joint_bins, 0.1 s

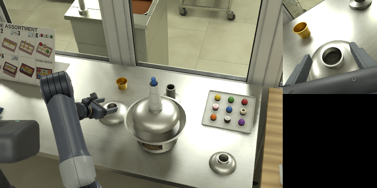R joints 13 58 89 -97 49 -39, 555 -285 78, 25 -83 -50, -96 -29 1, 78. Torso joints 515. Base. Camera -531 40 1298, 63 -29 -72, -48 -87 -7

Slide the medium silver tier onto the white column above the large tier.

130 133 125 125 127 130 147 128 128 128 128
